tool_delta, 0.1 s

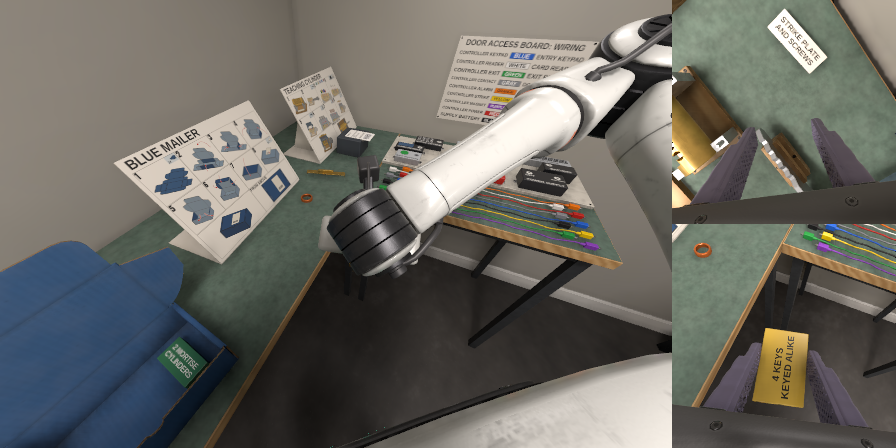R 62 348 290, 12 79 60, 98 0 -19, 55. L -724 350 -168, -4 100 -8, -60 4 80, 66. Base. Head -15 45. Camera 1342, 0 71 71, 100 0 0

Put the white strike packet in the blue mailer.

R500500500500500500490 L545511509503512485500 B500500500
